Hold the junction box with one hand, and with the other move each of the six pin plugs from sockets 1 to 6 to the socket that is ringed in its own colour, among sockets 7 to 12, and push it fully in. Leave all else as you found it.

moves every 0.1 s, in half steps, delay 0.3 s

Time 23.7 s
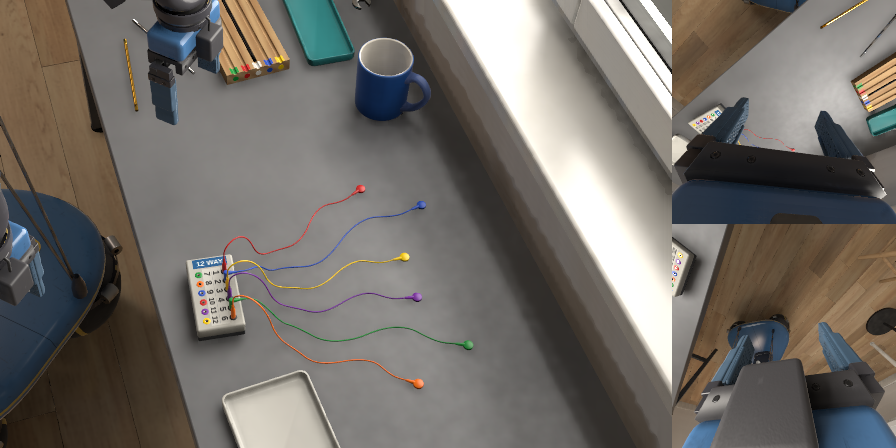C552 R428757409500600500457500410094e368721457 L468763503500600500543500590094e410723555

hold
R503498501 L499500498498498501500
R508496502500502500495 L498500492496496500500
R517494507 L498498483491490500500
R526492511500502500489 L497498474485482501497
R535488515500506500500 L496498463478474505500
R543486520500506500490 L495498453473468508500
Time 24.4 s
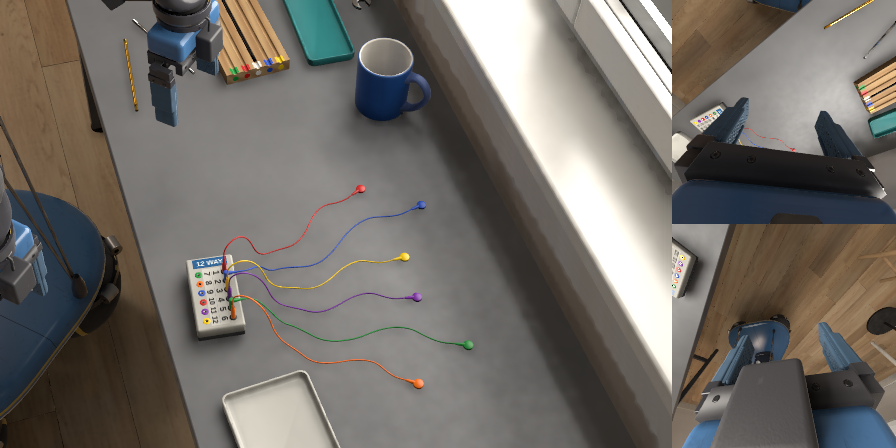C552 R430757410500600500456500410094e369721456 L468763501500600496539503592094e410723555

R552484524500506500500 L493498445468460513500
R559484529500508500491 L492498439463454516495
R563484536500510500500 L491498434460446522500
R567484543500510500491 L491498434457440530500
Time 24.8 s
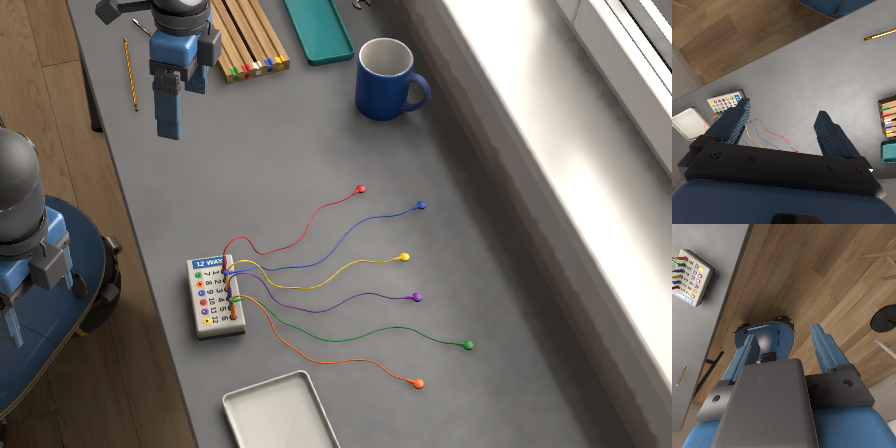C552 R438754413500600500453500412076e373719456 L467763492498598480519520596091e410723556

R570484548499510498500 L495498437456436536500
R569484551501510497491 L500498441456434540495
R565486556502510499500 L503498448455434547500
R564490559500510500492 L509500454455434552500
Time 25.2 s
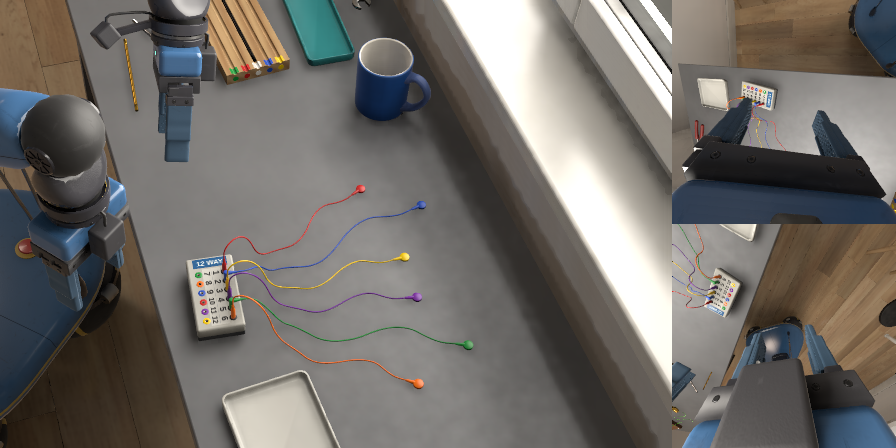C552 R452751422499600500447499415058e383715456 L465762478495586450473547584086e408724558

R559492559500510500500 L518498465458436553500
R553492560502510499494 L522498477463440552496
R547494556501508497500 L525498484464446551500
R539496551499508498497 L526500493469452547500
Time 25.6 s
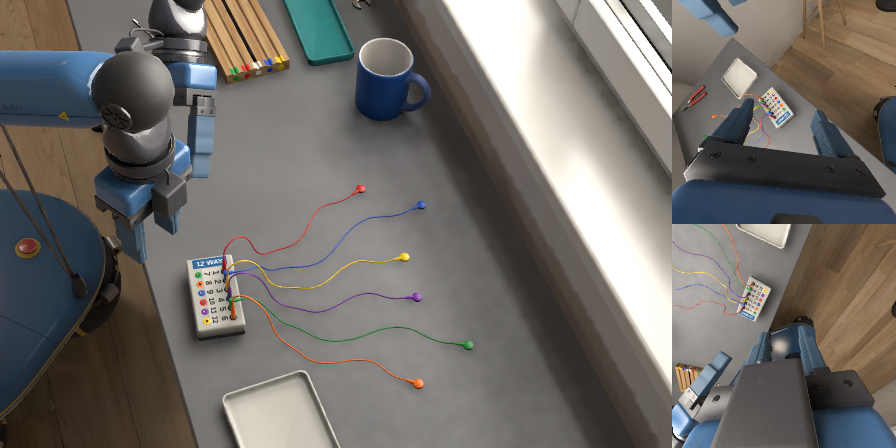C552 R467748434499600500440499420041e393710459 L467762467500564423422548540081e405725561

R531498545500506500500 L524502498474460539500
R525498537500504500500 L521500500477468533500
R519498526500504500500 L515500503484476525500
R511498517 L511500503491484516500
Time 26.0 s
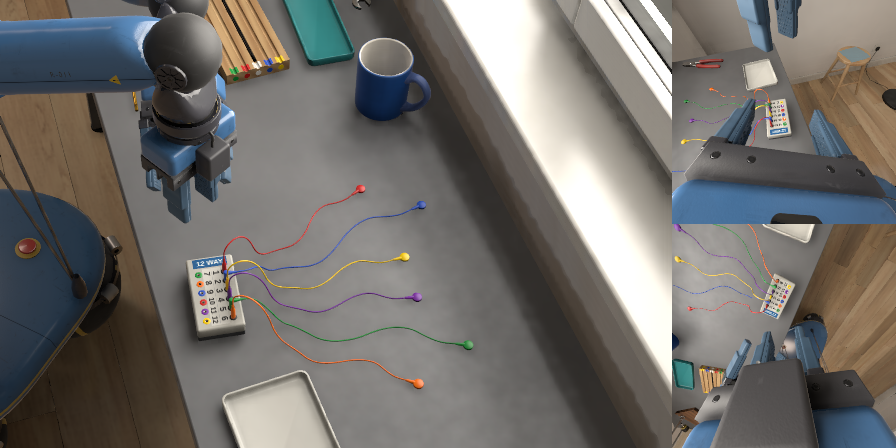C552 R477747448500600500435500424032e401704465 L473762464514543411402515491077e402726564

R505500509 L505498502495492507500
hold
hold
hold
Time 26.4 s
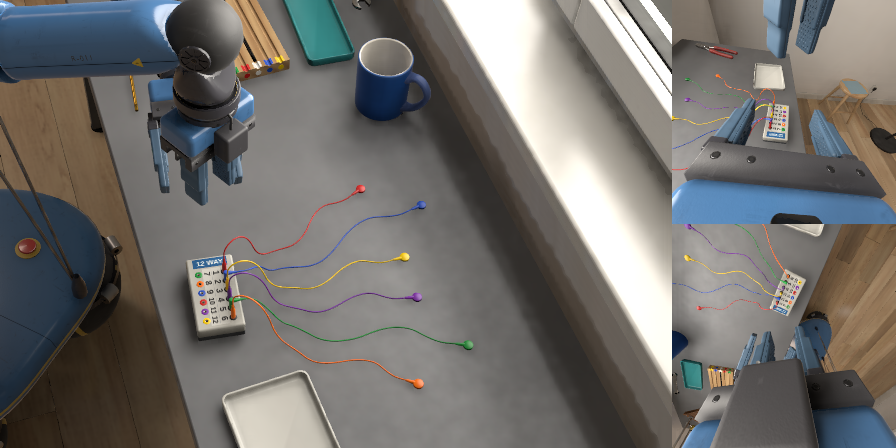C552 R480747452499600500433499426032e403702467 L476762464521538410403500478077e401727565

L500500500500500500500
L500502500
R500510500e498512501 L500510500e500510500
R500524500e498528501 L500524500e500526500
R498540501e498540501 L500538500e500538500
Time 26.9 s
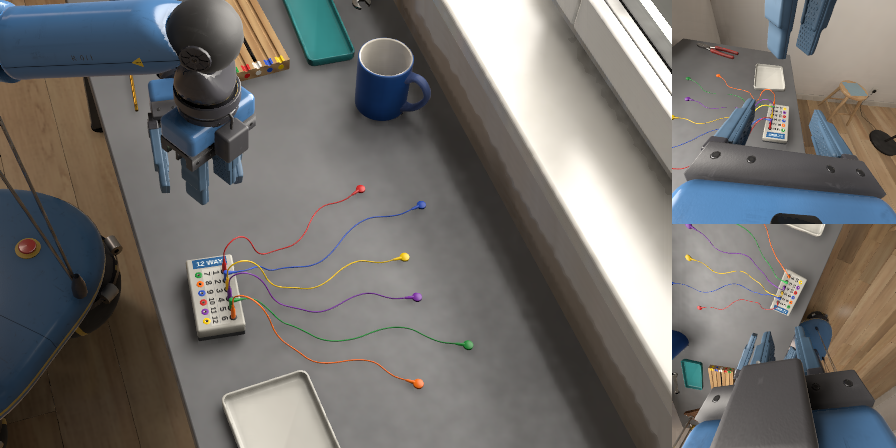C552 R480747452500600500433499426032e403702467 L476762464521537410403500477077e401727565

R500548500e497544499 L500548500e502540499
R500550500e497544499 L500550500e502540499
R500544500e498542501 L498546501e500540500
R500540500e500542500 L498540501e500540500
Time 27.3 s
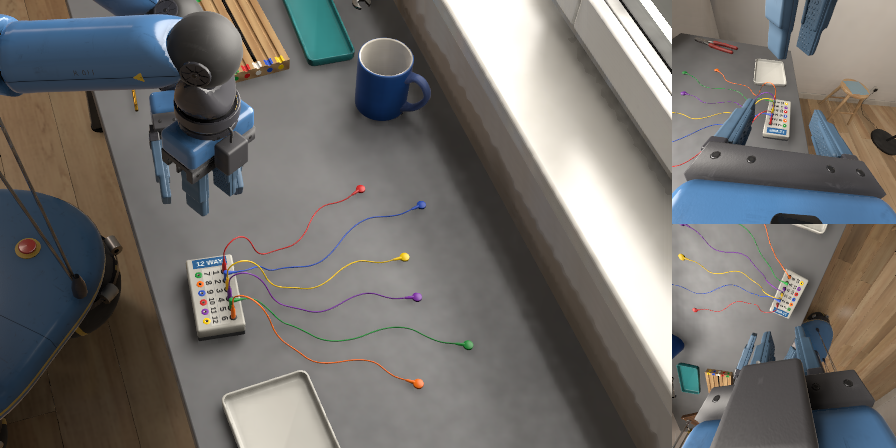C552 R480754452500600500433500426032e403708467 L476769464521538410403500478077e401732565

R500538500e500542500 L498538501e500542500
R500538500e500542500 L500538500e500542500
R500532500e500542500 L500532500e498542501
R500516500e500528500 L500516500e498530501
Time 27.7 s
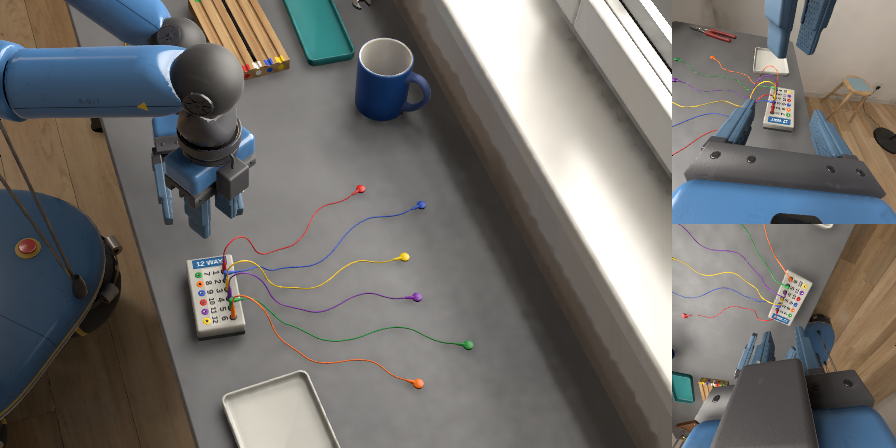C552 R480765452500600500433500426032e403719467 L476780464521537410403500478077e401743565

hold
hold
R498500501
hold
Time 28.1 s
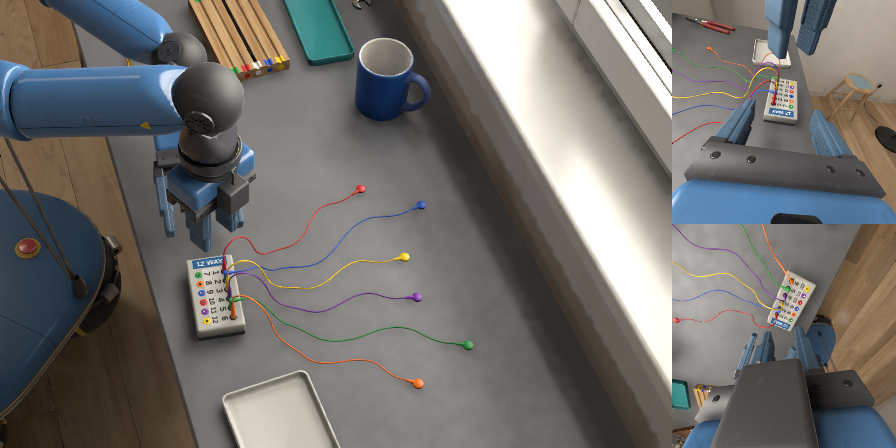C552 R480770452500600500433500426032e403725467 L476785464521538410403500478077e401749565

hold
L501506497
L502512495
L502520487
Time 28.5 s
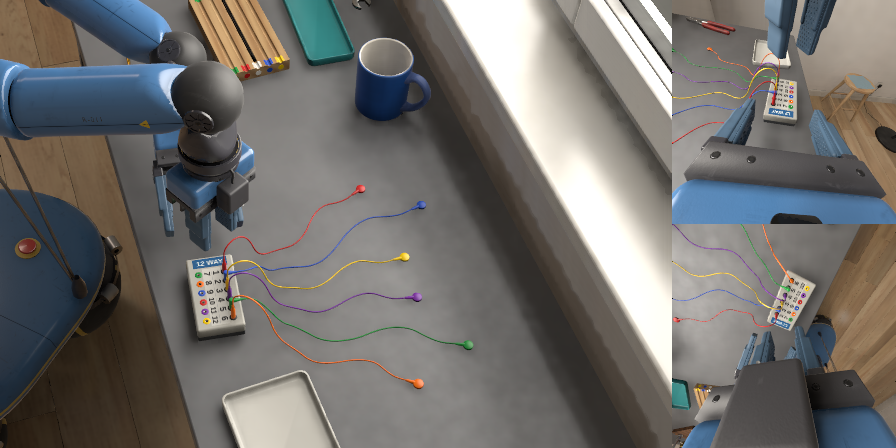C552 R480770452500600500433500426032e403725467 L476785464521537410403500478077e401749565

L503530480
L506534474
L507534471
L508526473
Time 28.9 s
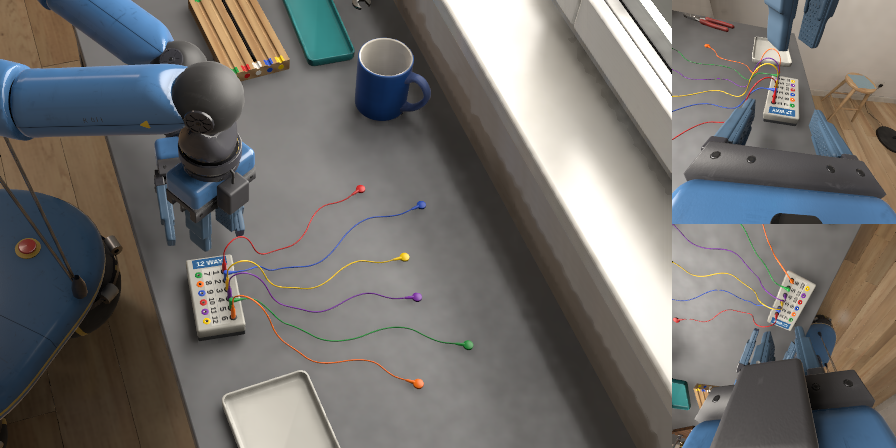C552 R480770452500600500433499426032e403725467 L477789462521537410403500478077e403748563

L505518479
L500510488
hold
hold
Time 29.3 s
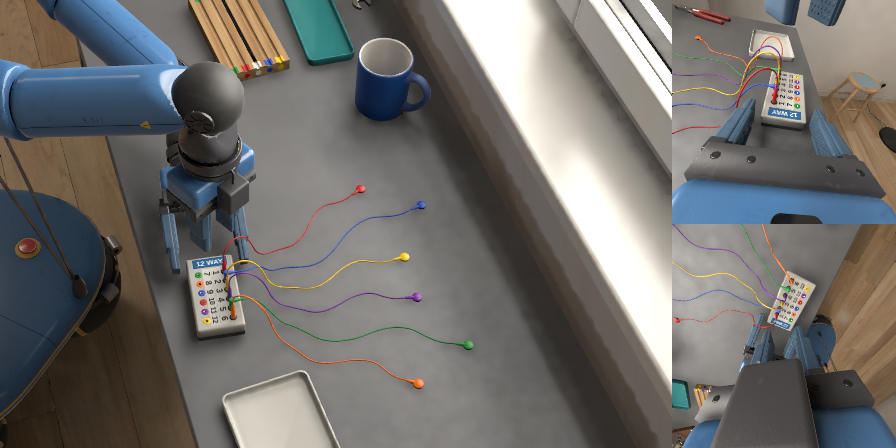C552 R480770452500600500433499426032e403725467 L478795456521537410403500478077e407747559

L500500500500500500460
L500500500500500500460
L500498500500500500460
hold
hold
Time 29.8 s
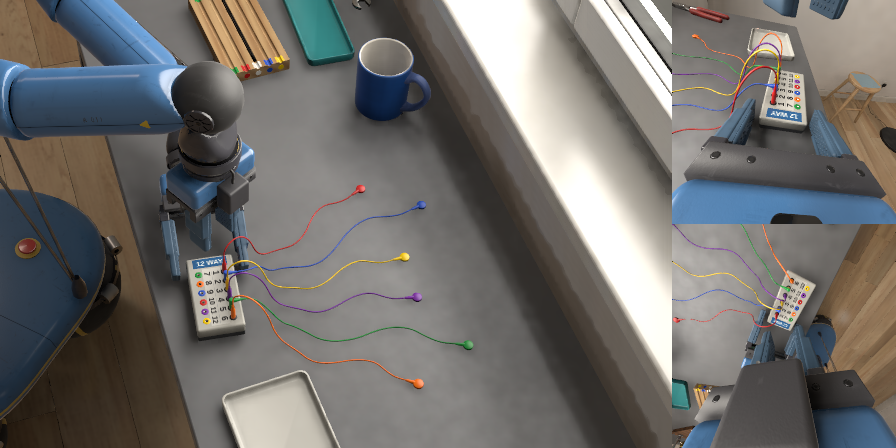C552 R480770452500600500433499426032e403725467 L478796455521537410403500478077e409746557

L498500501500500500460
L500500500500500500490
L500500500500500500490
L500500500500500500490
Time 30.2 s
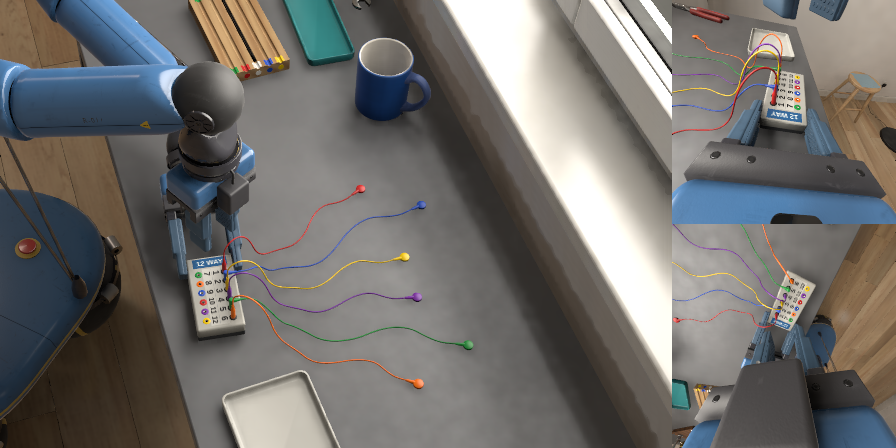C552 R480770452500600500433500426032e403725467 L478795455521537410403500478060e409746557

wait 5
L501500502500502500500
L503500501500506500500
L503500501500512500500
L504500500500514500500
L506500499500516500500
L504500500500516500500
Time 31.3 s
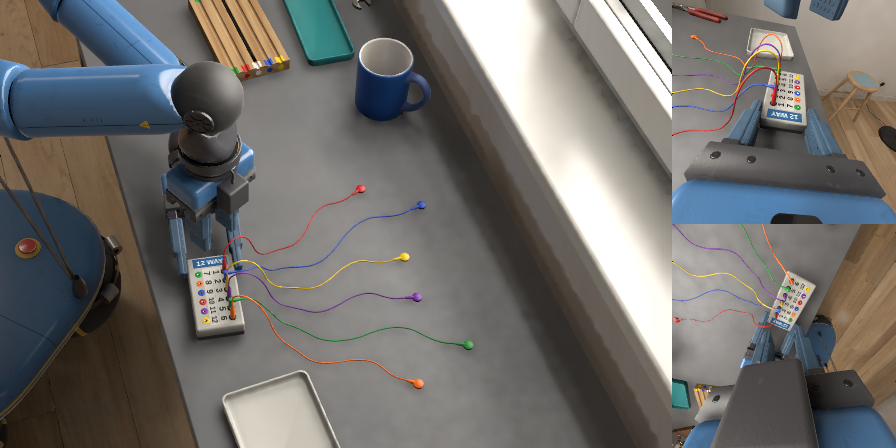C552 R480770452500600500433500426032e403725467 L478795455518537409402500481060e411745556

L503500501500512500500
L503500501500508500500
hold
hold
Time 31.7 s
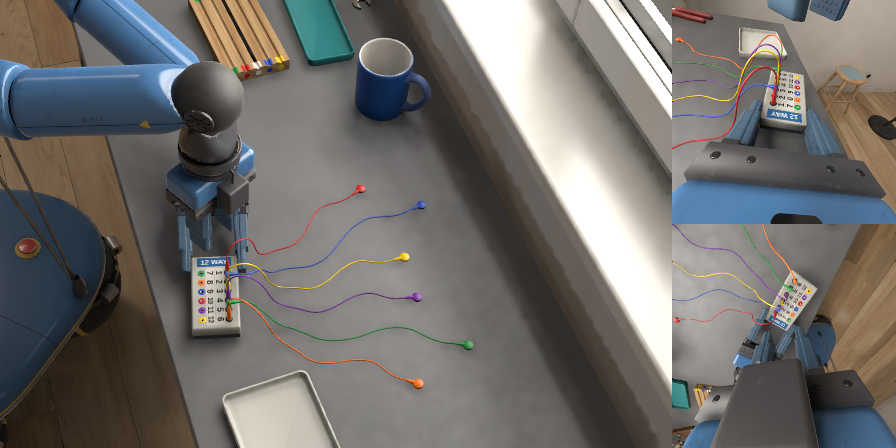C552 R480770452500600500433500426032e403725467 L479795455508537408400500491060e415744554

hold
L500502500
L500508500503500501500
L500510500504500500500
L500512500507500501500
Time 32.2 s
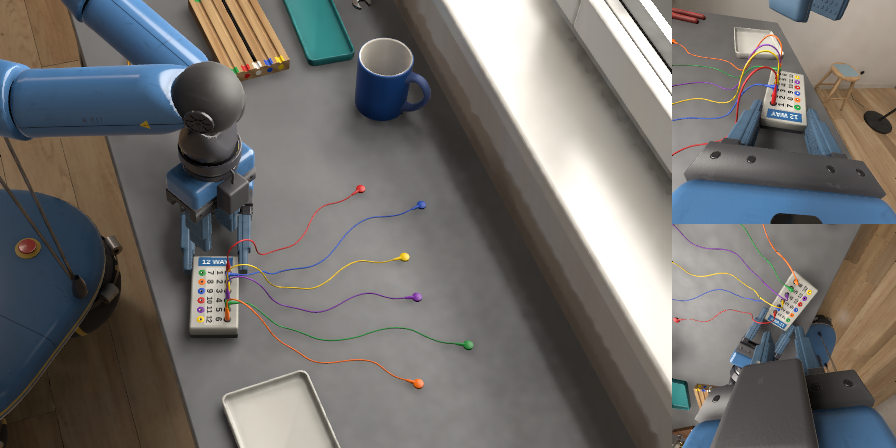C552 R480770452500600500433500426032e403725467 L480795456505537407400500495060e417743553

L500514500
L500516500509500500500
L500518500
hold
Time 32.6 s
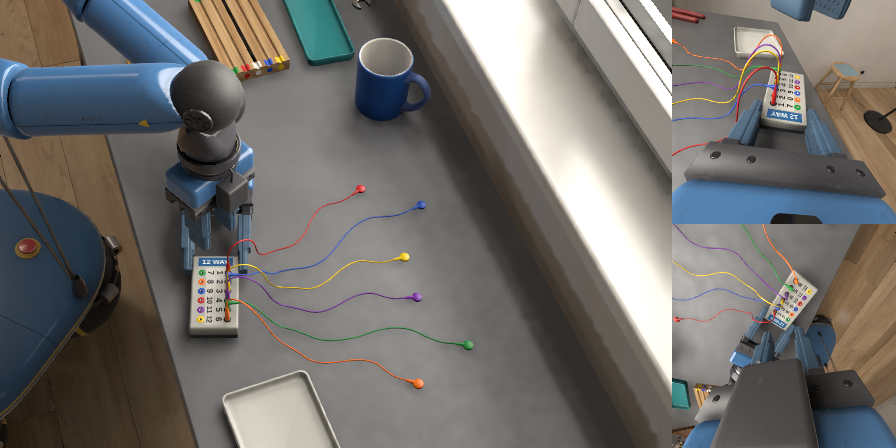C552 R480770452500600500433500426032e403725467 L480795456505538408400500495060e418742553

hold
R504502500500500500480
R504502503
R506502506
R507502508
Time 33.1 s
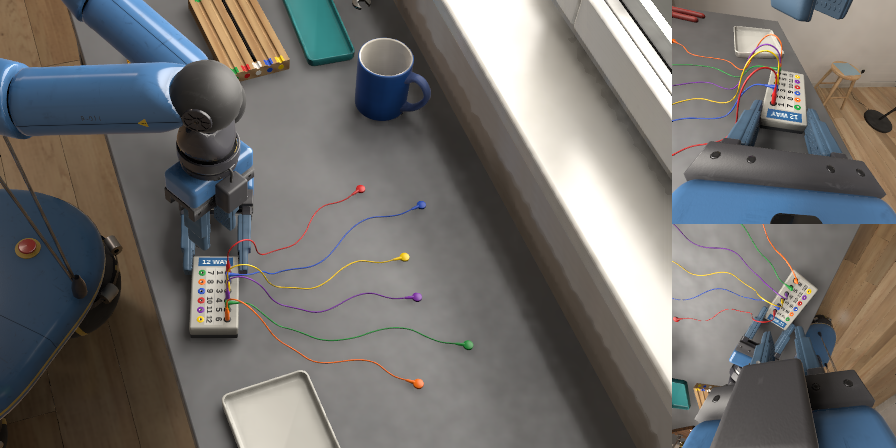C552 R480770452500600500433500426032e403725467 L480796455505538408400500495060e418742553

R509506509500502500500
R509516509
R508530507
R506542506
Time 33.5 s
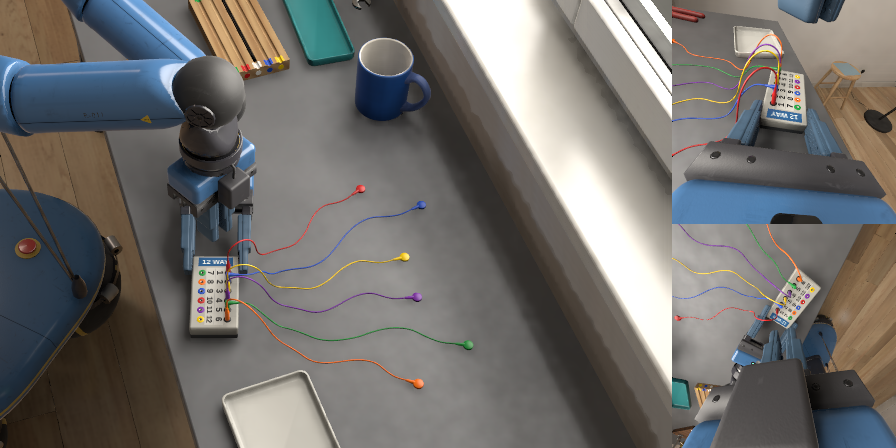C552 R481770454500600499433500426012e403725467 L480796455504538408400500495060e418742553

R505554504
R504558503
R502556499
R502550499
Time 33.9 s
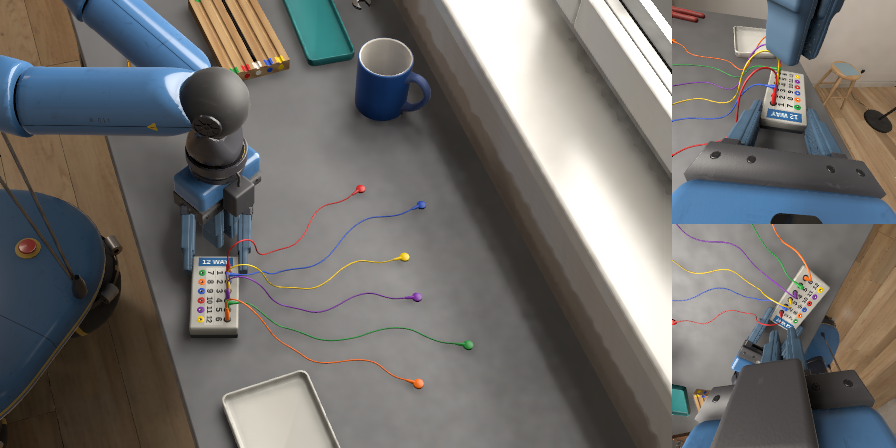C552 R482779456500600499433499426012e403725468 L480796455504538408400500495060e418742553

R501538497
R503524496
R503514496
R502506499
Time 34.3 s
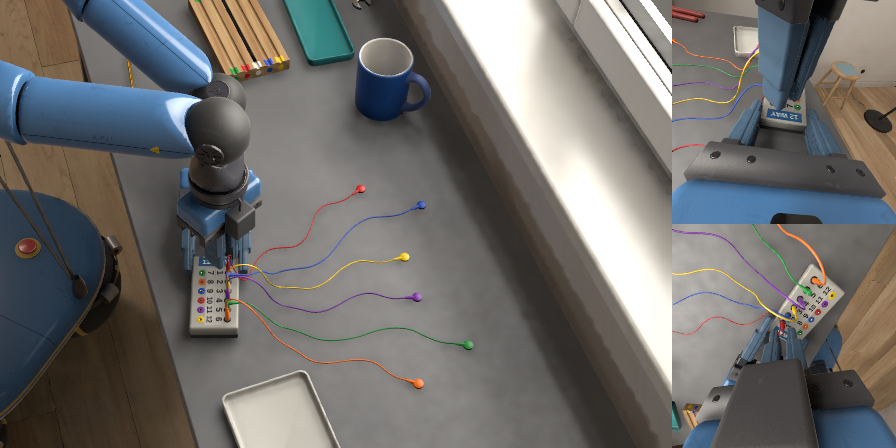C552 R482789456500600499433500426012e403725469 L480796455504538408400500495060e418742553

R502502499
R502502499500500500488
hold
hold
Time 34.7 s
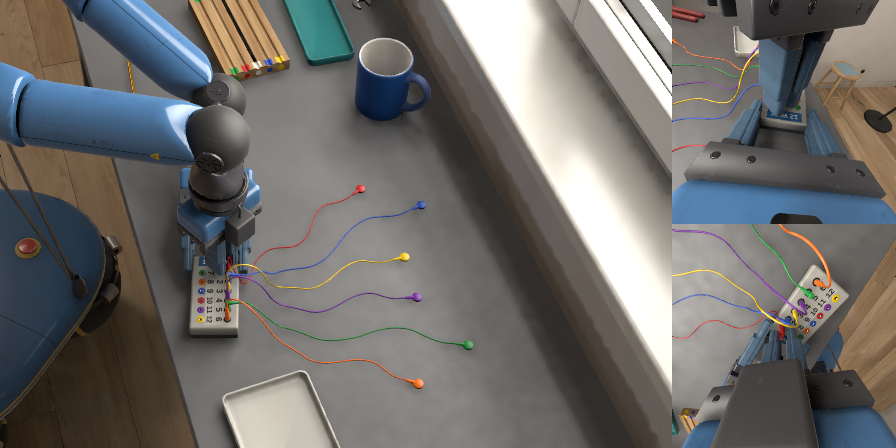C552 R482791456500600499433500426012e403725469 L480796455504538408400500495060e418742553

hold
hold
hold
hold
hold
